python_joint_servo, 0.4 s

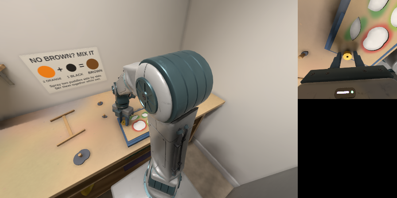R joints 49 0 51 127 10 58 -124, 382 45 42, -8 14 -99, -86 -51 -1, 38. Torso joints 312. Base. Head -31 40. Camera -4 106 532, 65 -40 -65, -52 -85 0
arm.servo_j([0.852, -0.006, 0.892, 2.219, 0.172, 1.004, -2.168])
arm.gripper.move(0.038)
torso.move(0.312)
base.move(0.000, 0.000, 0.000)
head.move(-0.548, 0.707)

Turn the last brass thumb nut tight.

arm.servo_j([0.800, -0.044, 0.890, 2.237, 0.092, 0.964, -2.555])
